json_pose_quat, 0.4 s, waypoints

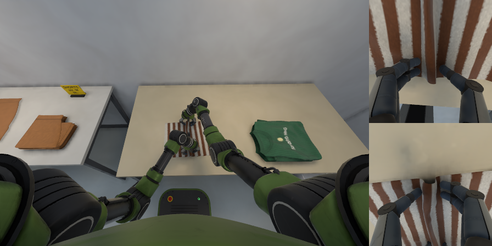R 627 -24 816, 0 -1 -100, 4 -100 1, 35, tips 0 -25 144, 12 27 145, -12 27 145. L 405 -37 817, 0 0 -100, 4 -100 0, 37, tips 0 26 144, 12 -28 145, -12 -28 145. Base. Head 0 57. Camera 102 0 1651, 54 0 -84, 0 -100 0
{"right": {"position": [0.627, -0.024, 0.816], "rotation": [0.003, 1.000, 0.022, 0.002], "gripper": 0.035, "thumb": [0.000, -0.025, 0.144], "index": [0.012, 0.027, 0.145], "middle": [-0.012, 0.027, 0.145]}, "left": {"position": [0.405, -0.037, 0.817], "rotation": [0.001, -1.000, -0.022, 0.002], "gripper": 0.037, "thumb": [0.000, 0.026, 0.144], "index": [0.012, -0.028, 0.145], "middle": [-0.012, -0.028, 0.145]}, "base": [0.000, 0.000, 0.000], "head": [0.001, 1.002]}

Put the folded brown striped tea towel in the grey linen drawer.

{"right": {"position": [0.625, -0.024, 0.813], "rotation": [-0.002, 1.000, 0.018, 0.001], "gripper": 0.065, "thumb": [0.000, -0.043, 0.146], "index": [0.012, 0.041, 0.147], "middle": [-0.012, 0.041, 0.147]}, "left": {"position": [0.404, -0.037, 0.814], "rotation": [-0.001, -1.000, -0.017, -0.002], "gripper": 0.065, "thumb": [0.000, 0.042, 0.145], "index": [0.012, -0.041, 0.147], "middle": [-0.012, -0.041, 0.147]}, "base": [0.001, 0.000, 0.000], "head": [-0.001, 1.003]}
